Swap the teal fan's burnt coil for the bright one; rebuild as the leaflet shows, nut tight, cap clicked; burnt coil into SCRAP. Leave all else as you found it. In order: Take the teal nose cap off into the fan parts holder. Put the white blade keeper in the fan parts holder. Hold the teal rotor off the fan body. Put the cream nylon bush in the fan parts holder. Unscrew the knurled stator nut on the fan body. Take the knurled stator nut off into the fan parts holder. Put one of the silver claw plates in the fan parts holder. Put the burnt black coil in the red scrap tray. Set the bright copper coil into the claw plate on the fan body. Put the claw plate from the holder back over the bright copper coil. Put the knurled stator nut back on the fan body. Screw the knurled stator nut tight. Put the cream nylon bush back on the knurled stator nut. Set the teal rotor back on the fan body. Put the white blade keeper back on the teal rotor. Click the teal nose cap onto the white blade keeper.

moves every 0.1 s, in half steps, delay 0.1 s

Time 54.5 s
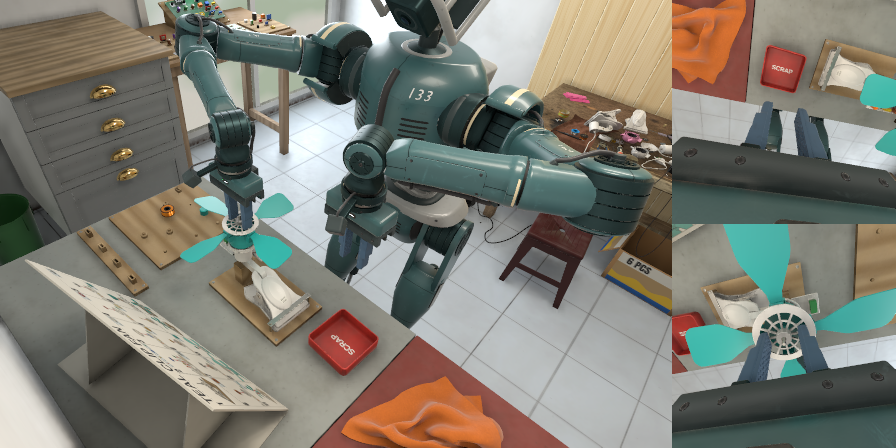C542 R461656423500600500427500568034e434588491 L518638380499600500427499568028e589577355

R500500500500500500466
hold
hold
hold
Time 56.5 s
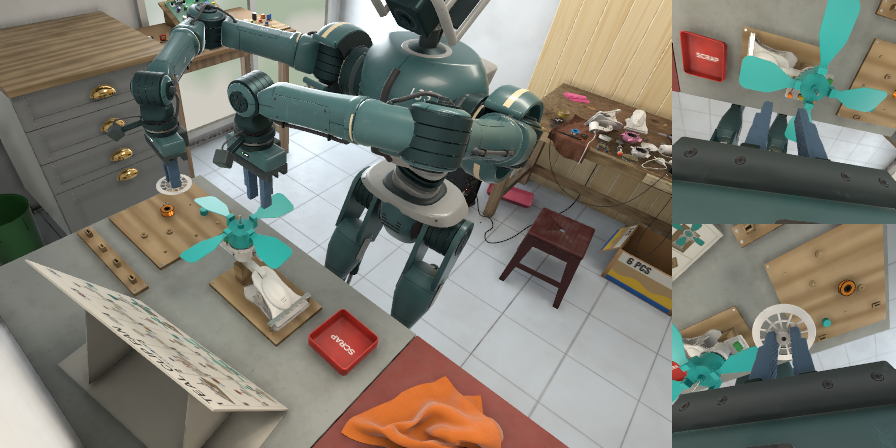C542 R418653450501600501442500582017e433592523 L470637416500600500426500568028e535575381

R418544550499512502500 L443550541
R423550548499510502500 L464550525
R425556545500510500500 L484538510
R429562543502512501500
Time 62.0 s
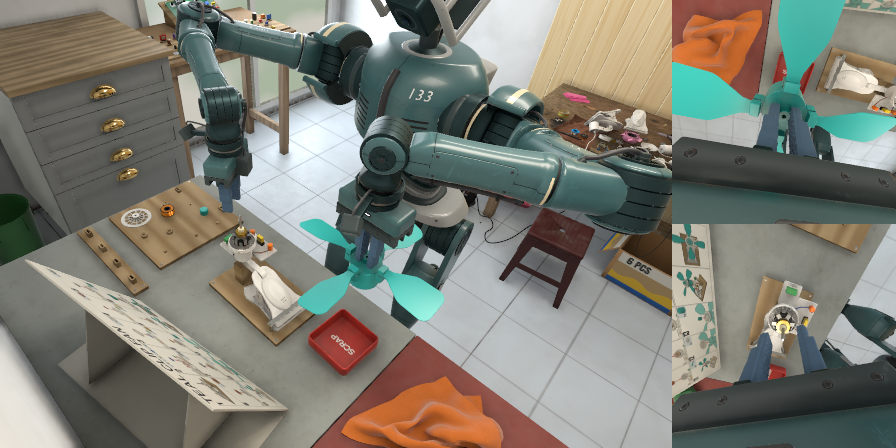C542 R459647424500600501522500598032e434583494 L525630369500600500426500568013e598577355

R503564497 L580504433e584530511
R499558502 L580506433500500500500
R502540501500500500500 L580508433
R500518500 L580508433
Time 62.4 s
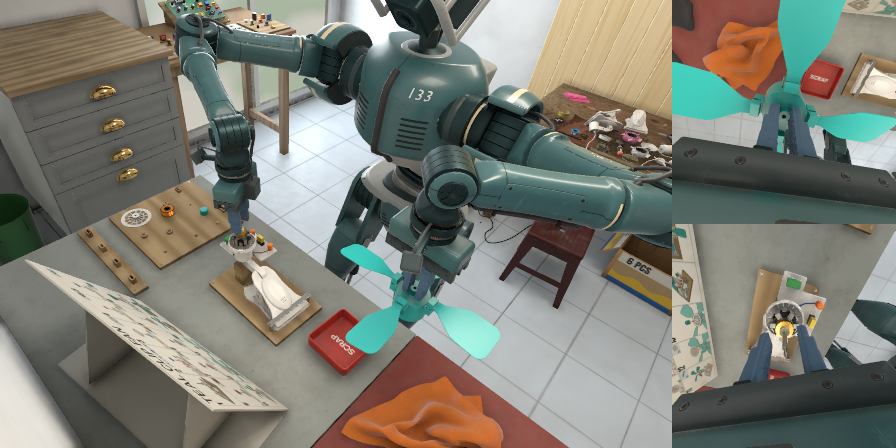C542 R461660423500600500524500597032e434589490 L543631355500600500426499568013e617584357

R500504500 L577512434
L576516435
L565522445
L548526459
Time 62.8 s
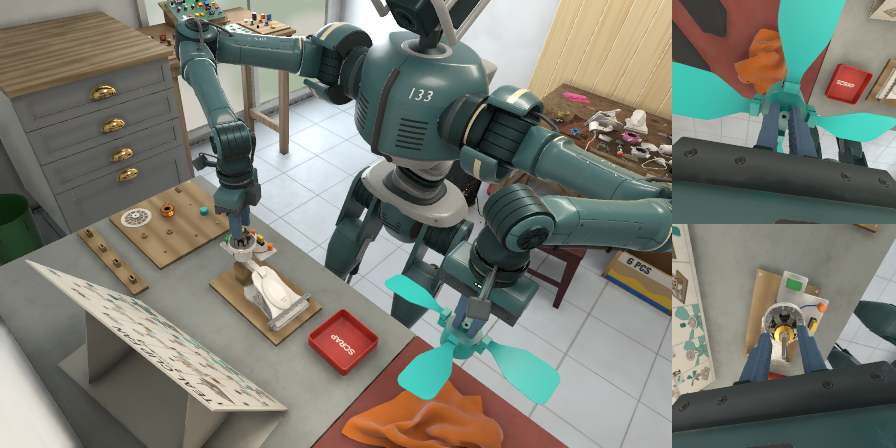C542 R461662423500600500524500597032e434590490 L560634341500600501426499568013e630592362

L527522476
L510510490
hold
hold
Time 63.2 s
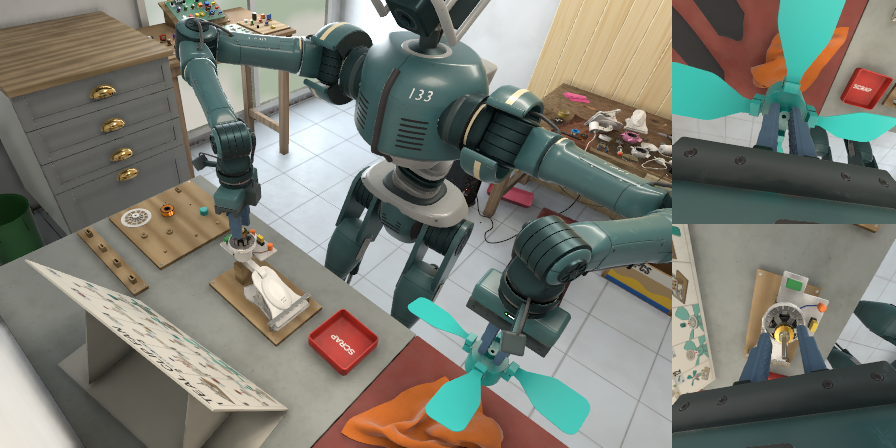C542 R461662423500600500524500597032e434590490 L567638335500600500426500567013e634595364

hold
hold
hold
L499498502
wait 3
R500500500500500500468
hold
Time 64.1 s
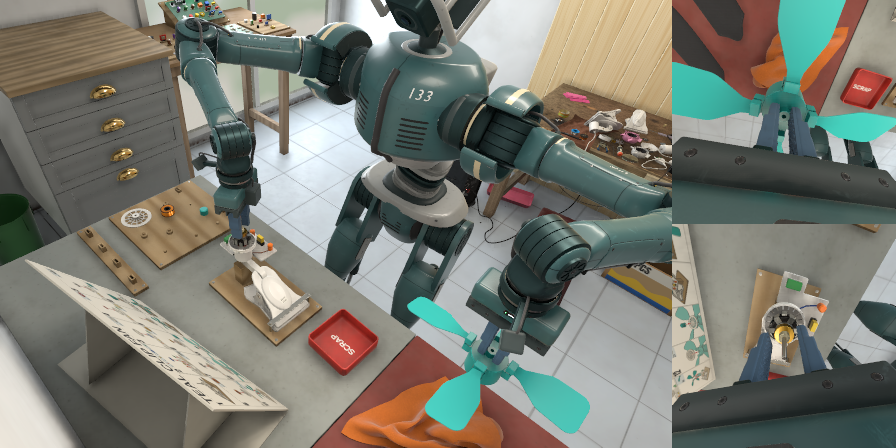C542 R461662423500600500524500597032e434590490 L567638335500600500426500567013e634595364

hold
hold
hold
hold
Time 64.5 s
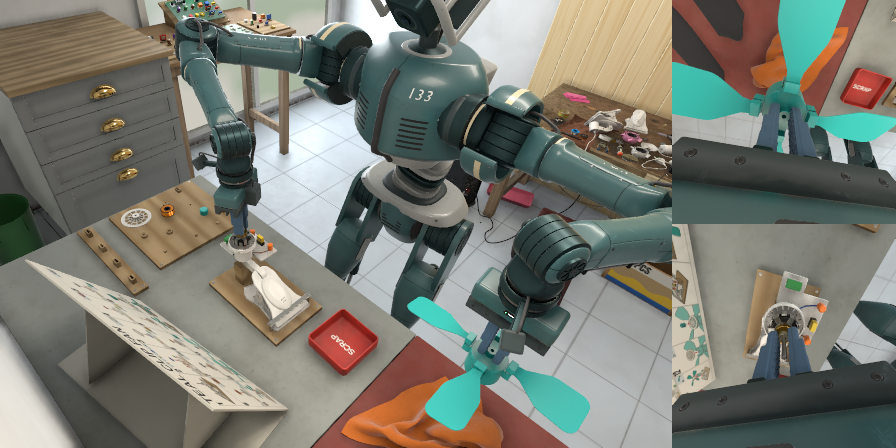C542 R461662423500600500524500597011e434590490 L567638335500600500426500567013e634595364

R500486500
R500462500e503476505
R500442500 L500500500
R500436500
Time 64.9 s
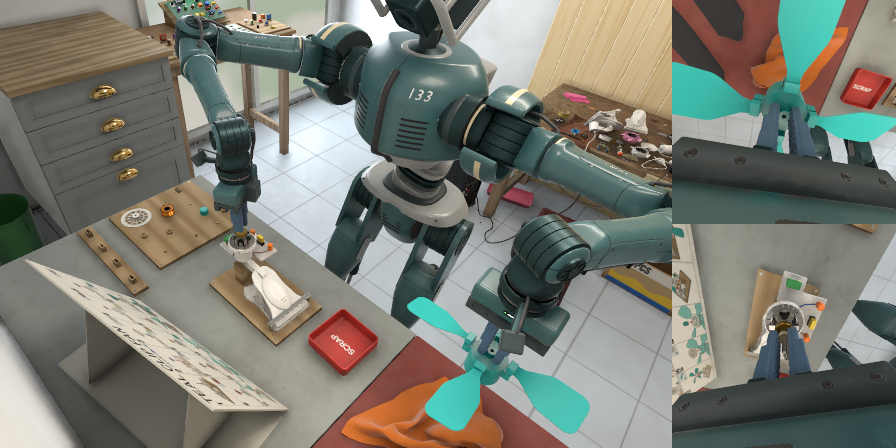C542 R461657423500600500524500597011e434586491 L567638335500600500426500567013e634596364

R490442510500506500500
R474458525500520500500
R456478544500530500500
R440498562500532500500
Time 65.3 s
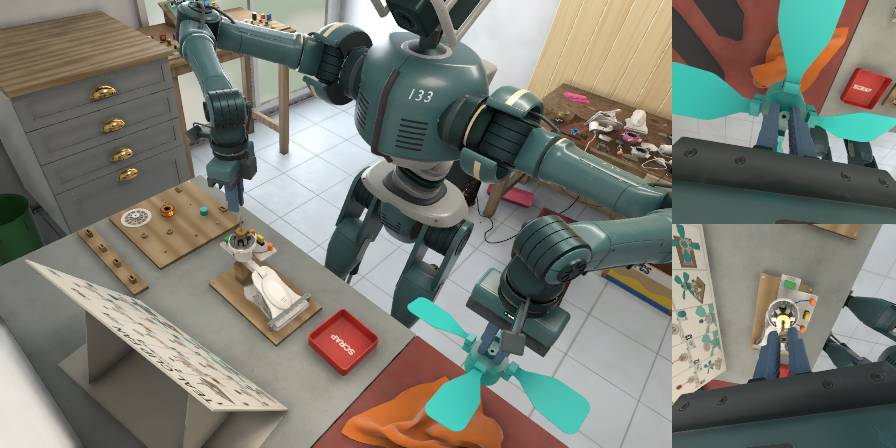C542 R459646425500600500531500595011e434583495 L567638335500600500426500567013e634595364

R431514573500530500500e493514585
R430526574501530498500e498516586
R432536571502532501500
R432542568502532501500
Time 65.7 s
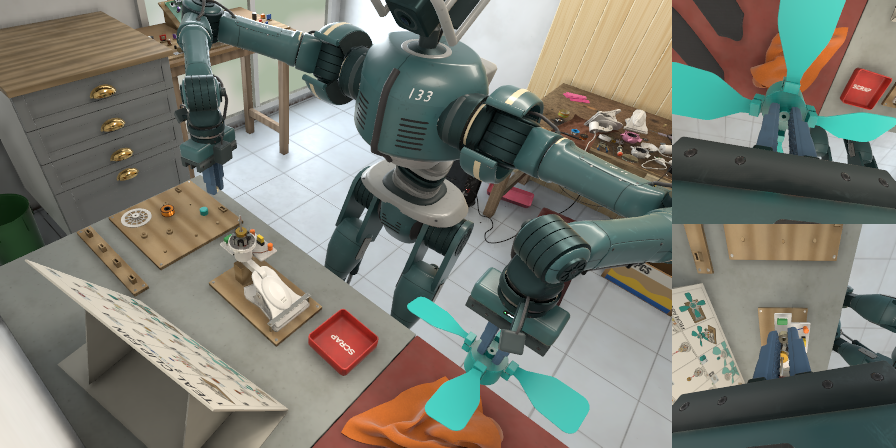C542 R443649442501600500555500584011e433587518 L567638335500600500426500567013e634595364

R435550568500532500500
R437556565500532500500
R442564559502530501500
R446570554502530501500
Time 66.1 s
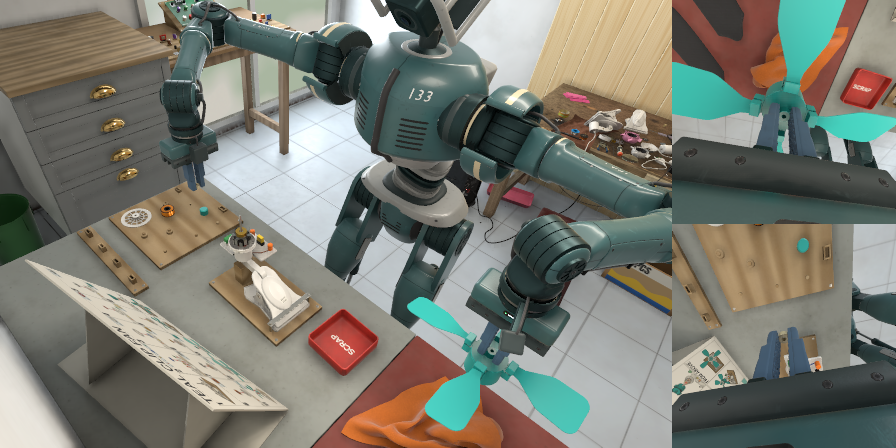C542 R429661456501600500573500568011e435594531 L567638335500600500426500567013e634595364

R451576551500532500500
R458584546499532502500
R465590536499530502500e502518507
R473594527500530500500
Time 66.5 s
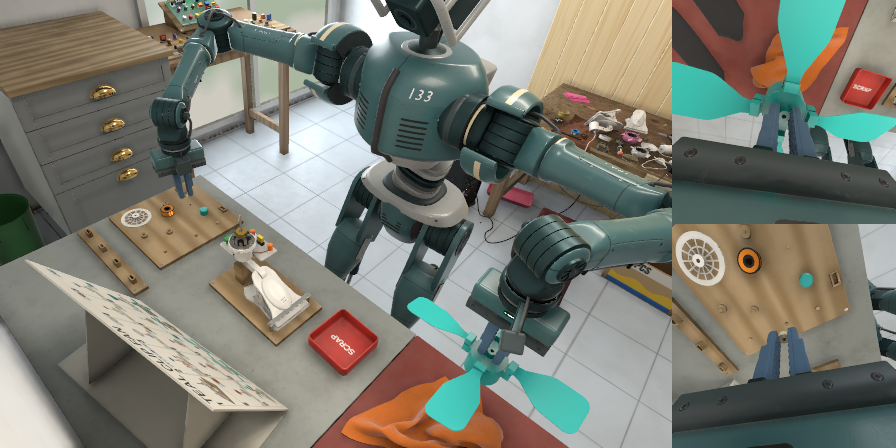C542 R419678467500600500587500549011e436600535 L567638335500600500426500567013e634595364

R482590516500532500500
R491578511500532500500
R496558505499524502500
R500540500
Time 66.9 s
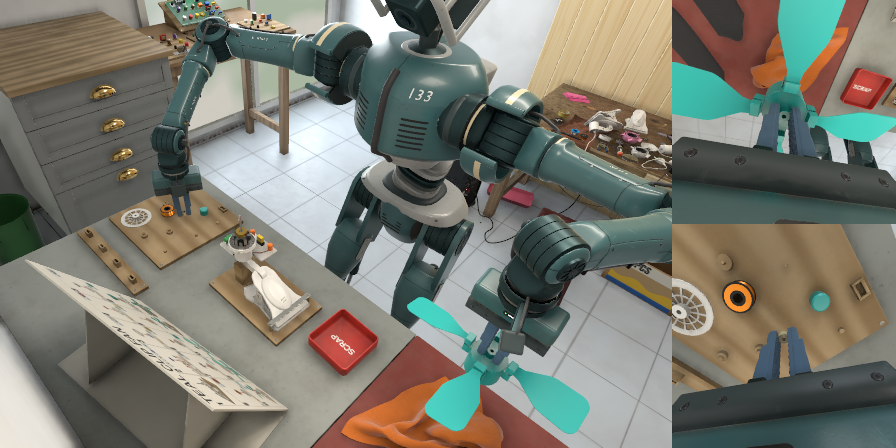C542 R416696471501600500596499528011e435604532 L567638335500600500426500567013e634595364

R500522500500502500500
R500510500
hold
hold
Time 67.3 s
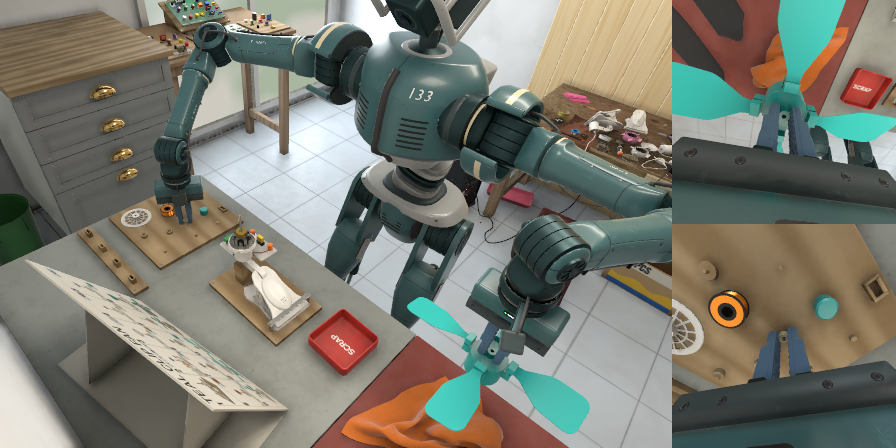C542 R416700471500600500597500525011e434605530 L567638335500600500426500567013e634595364

R500502500500500500523
hold
hold
hold
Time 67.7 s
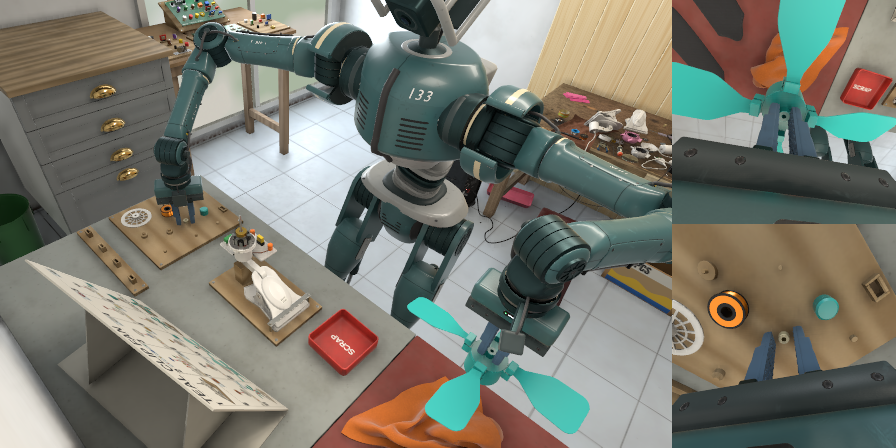C542 R416701470500600500597500525033e434605530 L567638335500600500426500567013e634595364

hold
hold
R500492500
R500476500
R503450497500508500500
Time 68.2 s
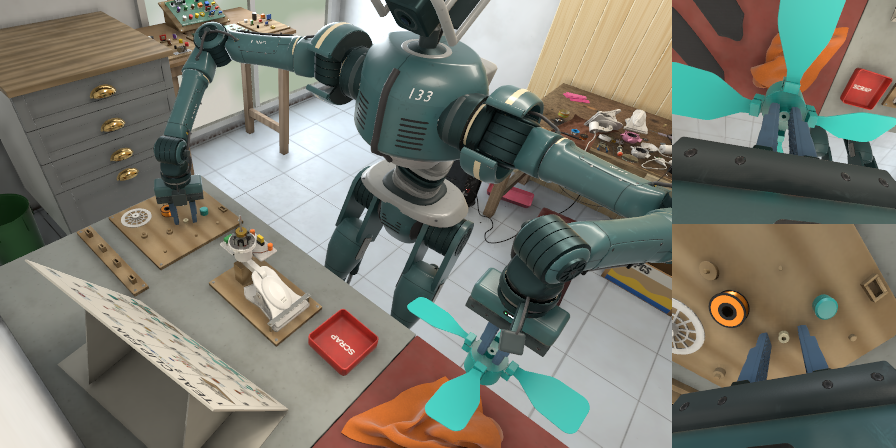C542 R416699471500600500597500525034e435605531 L567638335500600500426500567013e634595364

R506418492500520500500
R514400486500530500500e509470520
R525396476500534500500e503468505
R535402464501534498500
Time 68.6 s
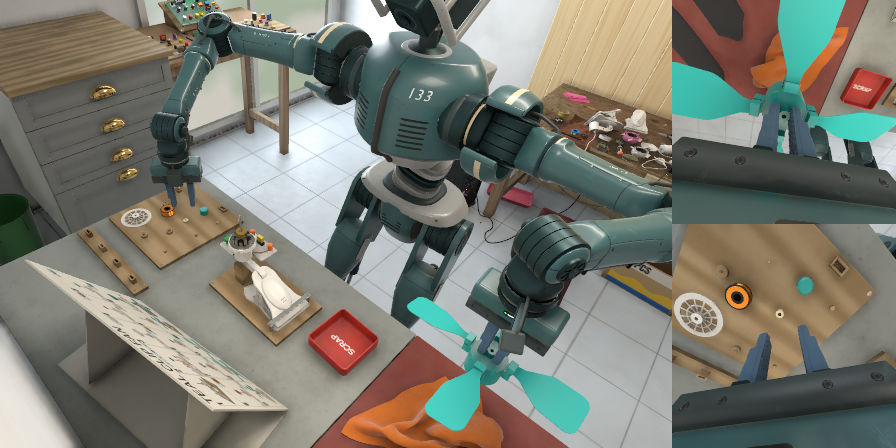C542 R419679467499600500600501506034e436599536 L567638335500600500426500567013e634595364

R544408456501534498500
R551418446501532498500
R558426441501532498500
R563434435501534498500
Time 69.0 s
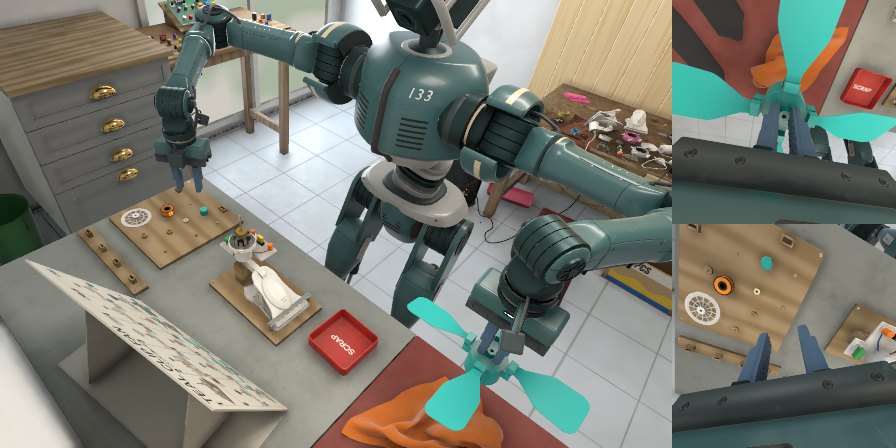C542 R428662458500600500599500484034e435595532 L567638335500600500426500567013e634595364

R567440430500534500500e490462433
R570450426500534500500e494458425
R573458426500534500500e497462418
R575468424500534497500e502468412
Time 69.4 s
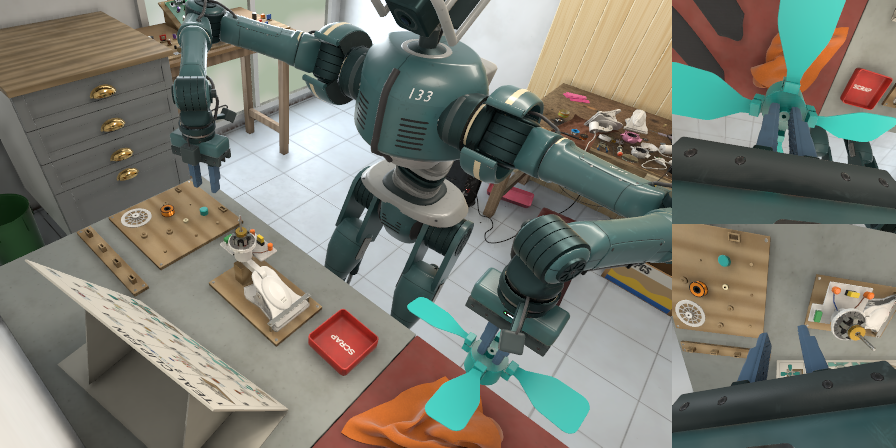C542 R445649440499600500590501457034e433585513 L567638335500600500426500567013e634595364

R576476422500534497500
R569494427500534500500
R556514440500534500500
R536538462498526499500
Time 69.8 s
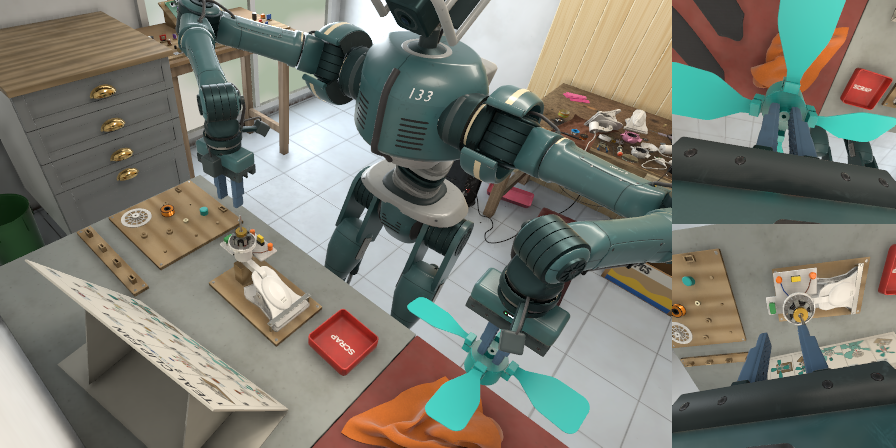C542 R459647425500600501576501436034e435581494 L567638335500600500426500567013e634595364

R515562484
R503572500
R499568502
R500548500
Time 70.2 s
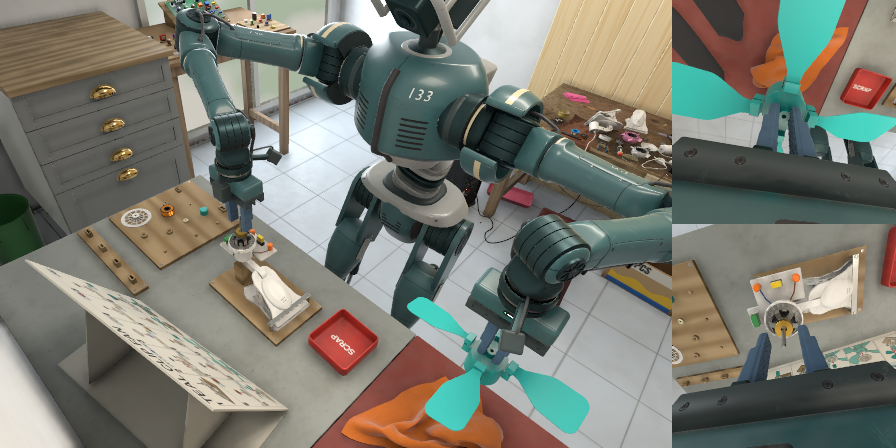C542 R461661423500600500573500432034e434587490 L567638335500600500426500567013e634595364

R500522500
hold
hold
hold
R500500500500500500466
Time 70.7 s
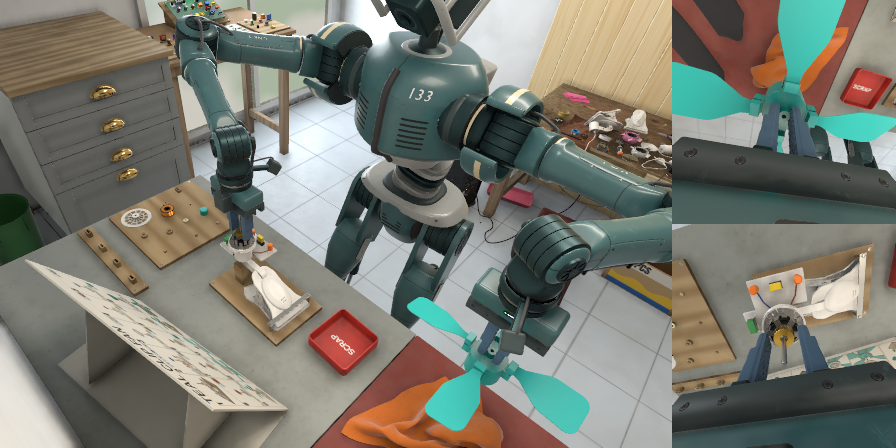C542 R461664423500600500573500432034e434589490 L567638335500600500426500567013e634595364

hold
hold
hold
hold
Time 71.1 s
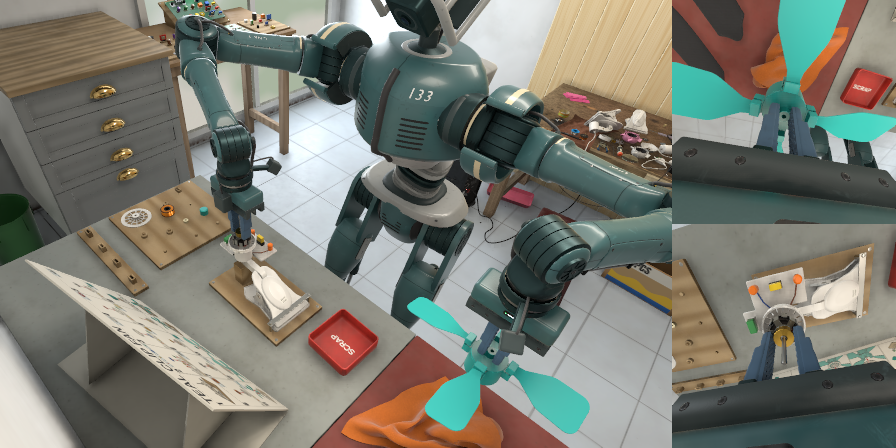C542 R461664423500600500573500432024e434589490 L567638335500600500426500567013e634595364

hold
R500500500500478500500e501494498
R500500500500436500500
R500500500500404500500
R500500500500396500500
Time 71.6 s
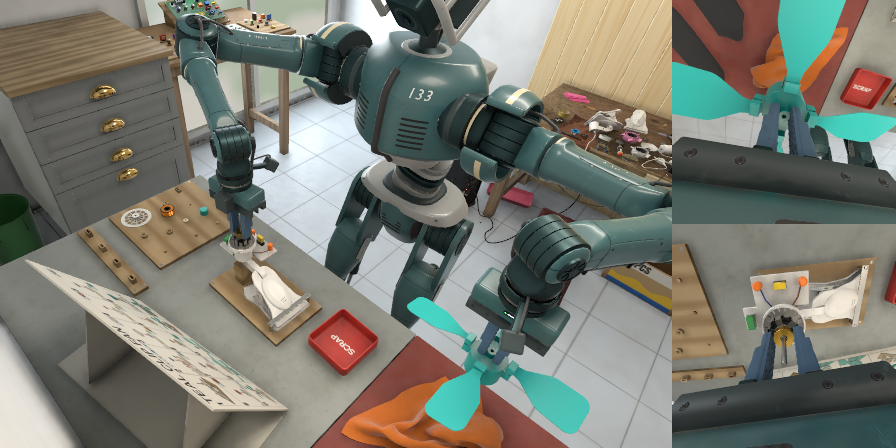C542 R461664423500600500590500457024e434589489 L567638335500600500426500567013e634595364

R500500500499396502500e500502500
R500500500499396502500
R500500500499394502500
R502500501500394500500
